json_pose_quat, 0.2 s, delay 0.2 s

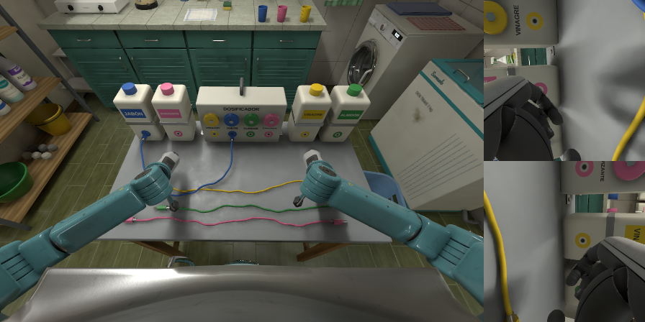R 436 -268 60, 17 -67 -73, 97 24 1, 22, tips 17 21 106, 17 72 107, 7 44 74. L 441 274 51, 26 64 -73, -92 40 2, 21, tips 16 -22 106, 17 -72 107, 7 -44 74. Base. Head 0 56. Camera 115 0 579, 56 0 -83, 0 -100 0
{"right": {"position": [0.436, -0.268, 0.060], "rotation": [0.294, 0.573, 0.731, -0.225], "gripper": 0.022, "thumb": [0.017, 0.021, 0.106], "index": [0.017, 0.072, 0.107], "middle": [0.007, 0.044, 0.074]}, "left": {"position": [0.441, 0.274, 0.051], "rotation": [0.303, -0.507, 0.779, 0.212], "gripper": 0.021, "thumb": [0.016, -0.022, 0.106], "index": [0.017, -0.072, 0.107], "middle": [0.007, -0.044, 0.074]}, "base": [0.000, 0.000, 0.000], "head": [0.000, 0.977]}

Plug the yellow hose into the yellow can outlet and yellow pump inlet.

{"right": {"position": [0.415, -0.312, 0.035], "rotation": [0.274, 0.644, 0.662, -0.267], "thumb": [0.016, 0.021, 0.106], "middle": [0.007, 0.044, 0.075]}, "left": {"position": [0.423, 0.259, 0.036], "rotation": [0.301, -0.578, 0.720, 0.238], "thumb": [0.016, -0.022, 0.107]}}
